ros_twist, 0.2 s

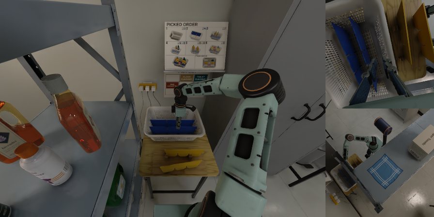R 556 28 921, 1 -1 -100, -100 0 -1, 20. Base. Head 0 40. Camera 5 135 1536, 76 0 -65, 0 -100 0

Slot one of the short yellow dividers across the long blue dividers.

twist: {linear: {x: -0.205, y: -0.055, z: -0.035}, angular: {x: 0.00, y: 0.00, z: 0.00}}
gripper: {position: 0.020}
cmd_vel: {linear: {x: 0.000, y: 0.000}, angular: {z: 0.00}}
head: {pan: 0.00, tilt: 0.00}
